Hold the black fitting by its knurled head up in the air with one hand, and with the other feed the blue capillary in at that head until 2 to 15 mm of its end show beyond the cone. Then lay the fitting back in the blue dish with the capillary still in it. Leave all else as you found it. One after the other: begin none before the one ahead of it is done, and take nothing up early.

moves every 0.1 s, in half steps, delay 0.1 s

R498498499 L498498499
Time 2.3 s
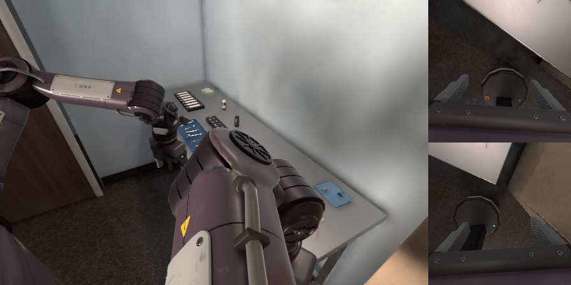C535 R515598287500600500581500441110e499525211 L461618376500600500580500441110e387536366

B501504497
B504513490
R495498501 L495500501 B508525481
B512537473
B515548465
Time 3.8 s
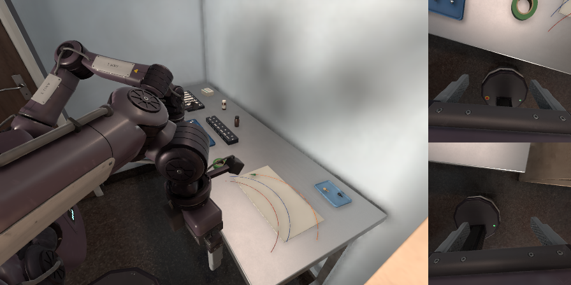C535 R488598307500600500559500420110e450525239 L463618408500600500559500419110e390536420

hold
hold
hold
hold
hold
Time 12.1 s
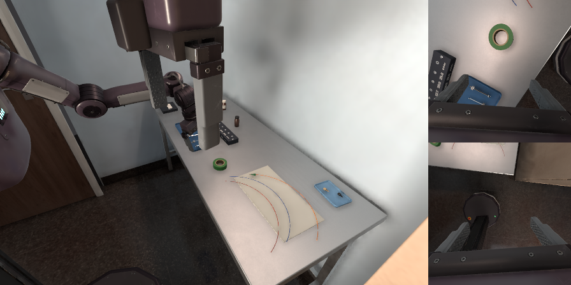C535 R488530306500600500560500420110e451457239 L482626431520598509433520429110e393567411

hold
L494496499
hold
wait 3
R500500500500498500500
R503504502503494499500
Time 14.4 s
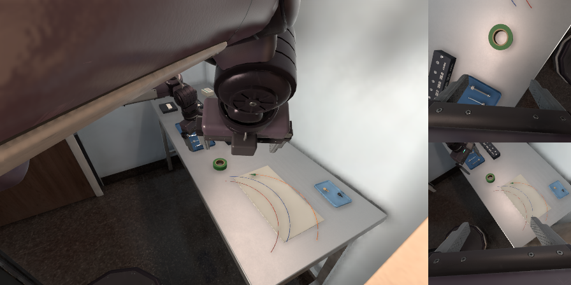C535 R510559331503580560600500494110e472499223 L482625431520598509433520429110e393567411

R518552551529486468500e504604498 Le504498500
R514556546525492466500e496606502
R510554546522494467500e489610507
R504558540517498468500e481608512
R499556537513502471500e473604514
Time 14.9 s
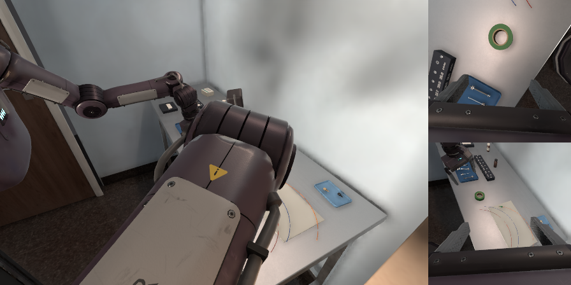C535 R516576346519559578595468502110e471534223 L482625431520598509433520429110e393567411

R494556534508506475500e469602521
R489556531503508476500e464596525
R485554528499508478500e461590530
R480554525496506484500e457582532
R475552522494506487500e456572534
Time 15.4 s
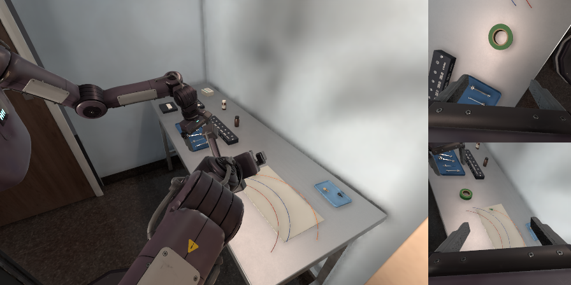C535 R513592354534552578586449496110e460558229 L482625431520598509433520429110e393567411

R471548520491506488500e456564534
R470544519489506491500e460556535
R468538518490504494500e463548534
R469532516490502497500e465540530
R471528513492502498500e469534528
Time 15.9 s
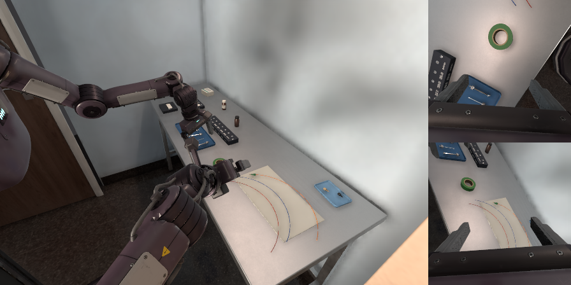C535 R506603360541556571582443497110e449572237 L482625431520598509433520429110e393567411

R472524511492502498500e474528524
R476518509493500500500e480520521
R482510506496500500500e487514518
R489506503e493510512
R493502500498500499500e498506508
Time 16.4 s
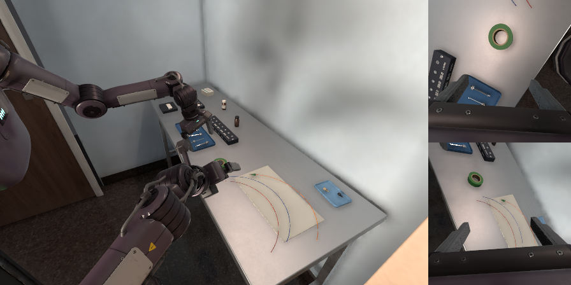C535 R501608362542560568582442500110e444576241 L482625431520598509433520429110e393567411

hold
hold
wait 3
R497496501
hold
R496498500
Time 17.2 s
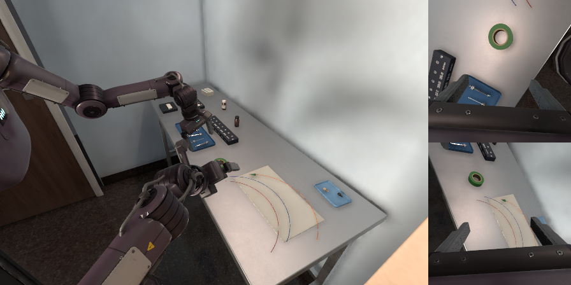C535 R500608362542560568581442500110e443577241 L482625431520598509433520429110e393567411

hold
hold
R481508508491498506490 L493498500499498502490
R461520518481496512471 L487500502497494505471
R439530528469494516500 L482502503496490507500
R423538535460494520460e490544602 L479504504495486509460
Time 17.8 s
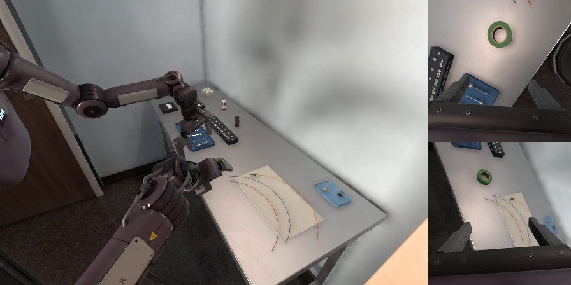C535 R495611365537569562585448507096e444579245 L480626431517598508434518427099e393567411

R416540538457492521473e463552632 L476504504494486510471
R415538537457492521469e437546651 L476502504492486509466
R416538535456492523500e419530657 L477502503495486509500
R419534533459492522500e425508639 L478502501495488509500e515496490
R445520521474494512500e458500577 L484500500496492507500
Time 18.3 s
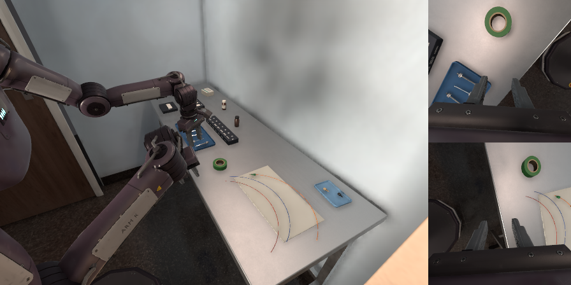C535 R471623376515595528592476531043e429590285 L474627433507600504445507417043e397565409

R481504505491498504500e487500518
R499500495e497500493
Re499500490
hold
R485506505493498503480e500500507 L497498501500498500481e502504492
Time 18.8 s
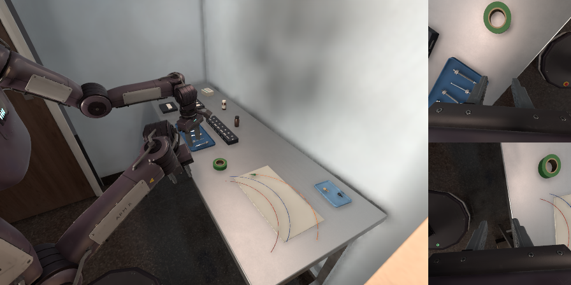C535 R469624377513596524592479533043e427590285 L474627433506600503445506416043e398565409

R453520520477496512500e499494544 L490498501498492503500e509512473
R441524525469494516500e501492561 L481502500496490507500e512516465
R463512515480496509500 L485502498497494505500
hold
R495500497500500500486 L498496496500498500490
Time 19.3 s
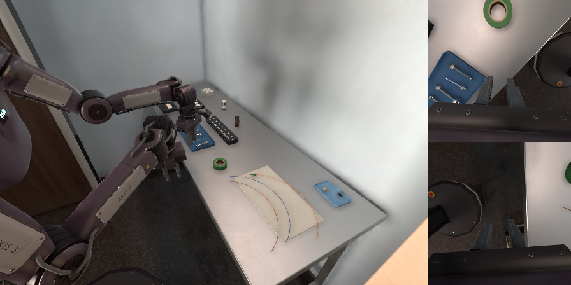C535 R460628381504600508592494539023e427589293 L471628434502600501450502413024e400568403

R482506503492500505500e510496515 L493496496499496502500
R470512510484498507500 L489498498498496503500e505498496
R478508510488498504500
hold
L498496496502498501500
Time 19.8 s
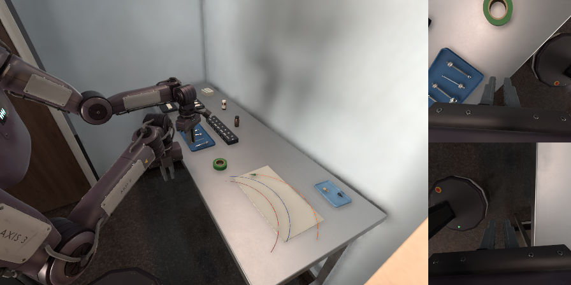C535 R455630383500600500592500540014e428588297 L470628434501600499452500412014e400568402

hold
L499496495500500500500
hold
hold
hold
R499500497
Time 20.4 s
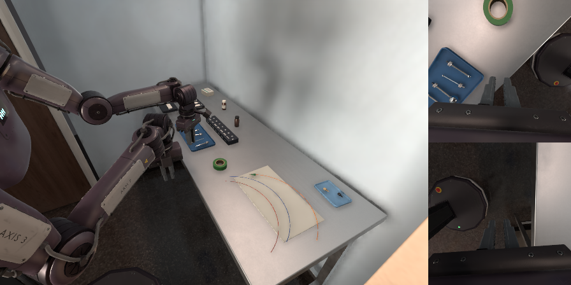C535 R455630383500600500592500540014e428588297 L470628434500600500452500412014e400568402

hold
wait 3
Re509500501
hold
Re514498499
hold
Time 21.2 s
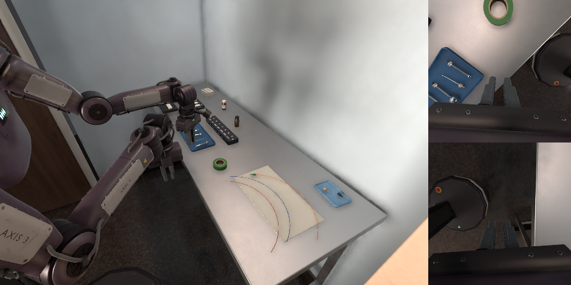C535 R455630383500600500592500540014e430588296 L470628434500600500452500412014e400568402

Re517498503
R499498497
hold
hold
hold
B502500498
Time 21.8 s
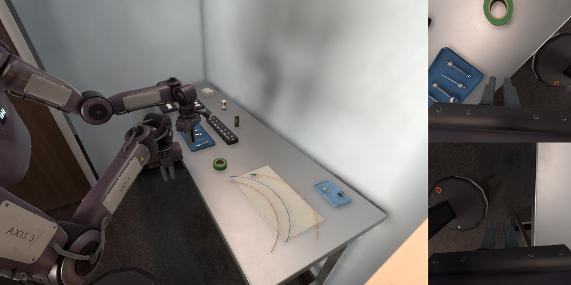C535 R455630383500600500592500540014e432588296 L470628434500600500452500412014e400568402

B507501491
B513502482
B520504474
B526505466
B532505458
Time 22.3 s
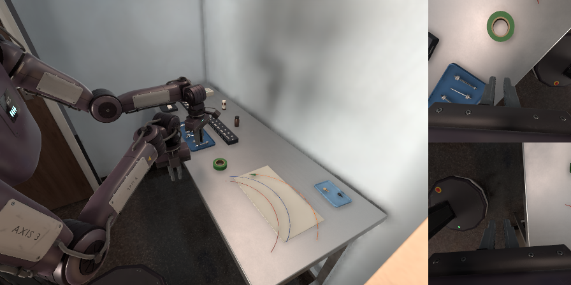C535 R464630382500600500594500534014e435588297 L482628432500600500447500415014e408568404

B537505451
B541506446
B545506441
B547506437
B549507435
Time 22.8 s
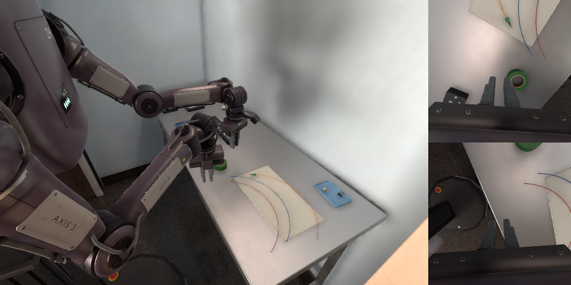C535 R493630379500600500599500514014e446588301 L521628424500600500431500428014e440568411

B550507433
B550506434
B550506435
B548507437
B545506440
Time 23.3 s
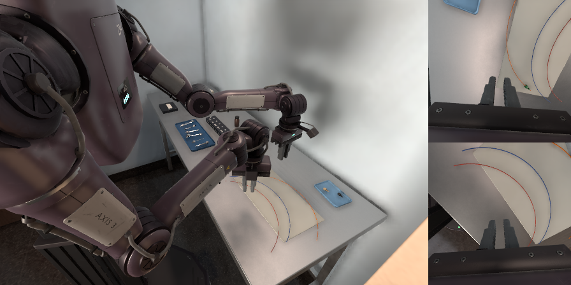C535 R529630364500600500599500487014e464588301 L569628400500600500414500449014e492568408

B542506444
B537506450
B532505457
B527504464
B521503472
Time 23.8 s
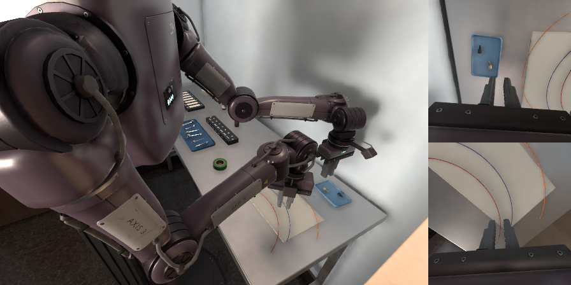C535 R549630350500600500595500470014e474588300 L594628379500600500407500464014e517569401

B514502481
B508502490
hold
hold
hold
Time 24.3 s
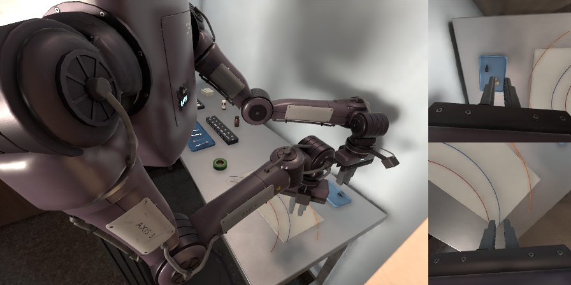C535 R554630345500600500594500465014e477588298 L601628372500600500405500469014e528569397

hold
hold
hold
hold
hold
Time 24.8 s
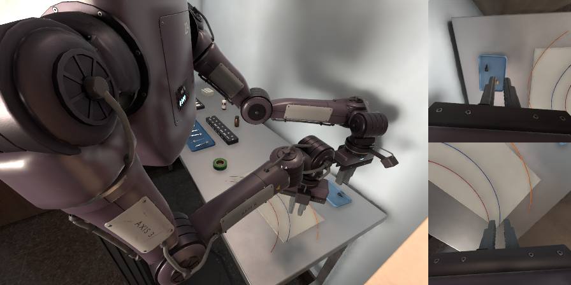C535 R555630345500600500594500465014e478588299 L601628372500600500405500469014e528568397

hold
hold
R498514496 L508510502
R498532496 L519526507500498500500e511492525
R498550496500502500500 L528544512e516486528
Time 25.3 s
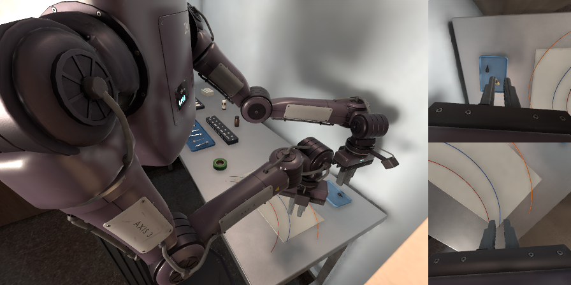C535 R554633345500600500594500465014e477588299 L603631372500600500405500469014e529568400

R498558496 L531560511500498500500e522476522
R498552496 L525556513
R497538498 L514542508
R497518498 L505520503
R497504498 L497504501
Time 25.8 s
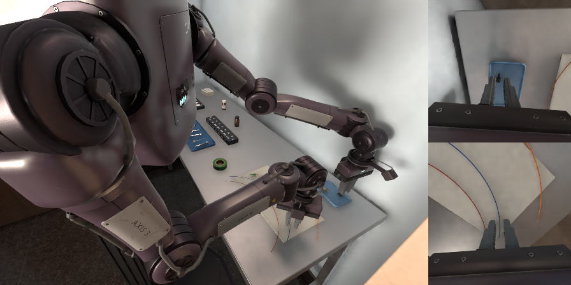C535 R554645344500600500594500465014e475588300 L609644375499600500405499468014e533563402

R498498499
hold
hold
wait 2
L495498497
hold
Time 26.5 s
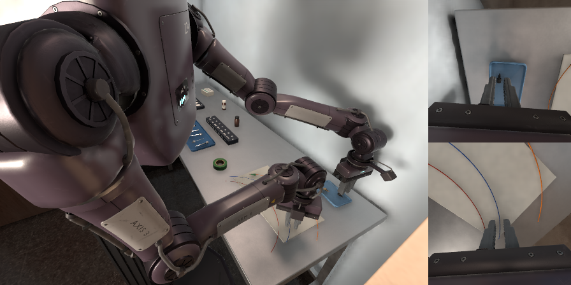C535 R554645344500600500594500465014e475588300 L608644375500600500405500468014e532564402

hold
hold
L496506500
L496516500501500498500
L496520500
L496520500
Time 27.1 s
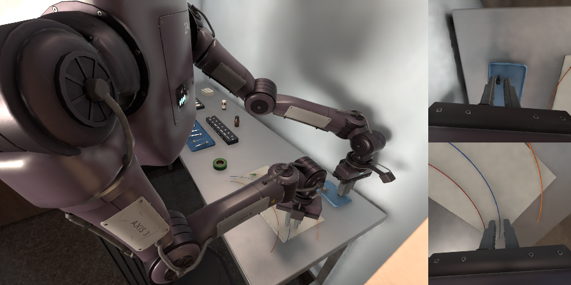C535 R554645344500600500594500465014e475588300 L608646374500600500405500468014e532564402

L498514499
L497508501500500500486
L496502500
hold
hold
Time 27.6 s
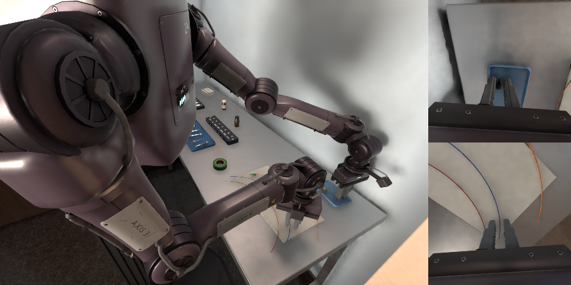C535 R554645344500600500594500465014e475588300 L608650375500600500405500468014e533563402

hold
hold
L497494498
L492476498499502495500
R498500499 L486456496500506488500
